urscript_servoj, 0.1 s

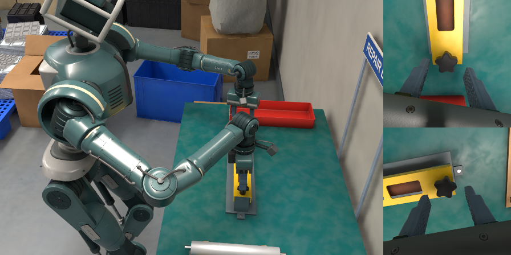R joints 66 29 -60 85 -115 103 44, 530 -164 939, 4 0 -100, 4 -100 1, 52. L joints 65 28 -59 83 -116 103 -60, 534 158 937, 4 -1 -100, -96 27 -4, 52. Torso joints 411. Base. Camera 450 -1125 1827, -7 81 -59, 100 8 0
servoj([1.1481, 0.5129, -1.0501, 1.4853, -2.0093, 1.7941, 0.7760]) # right
rq_move(135) # right
servoj([1.1403, 0.4834, -1.0306, 1.4483, -2.0191, 1.7943, -1.0449]) # left
rq_move(135) # left
set_torso([0.411])
set_base([0.000, 0.000, 0.0000])

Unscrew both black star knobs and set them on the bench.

servoj([1.1438, 0.4833, -1.0885, 1.3937, -1.9964, 1.7629, 0.7757]) # right
servoj([1.1234, 0.4594, -1.0588, 1.3797, -2.0287, 1.7649, -1.1160]) # left
set_torso([0.412])
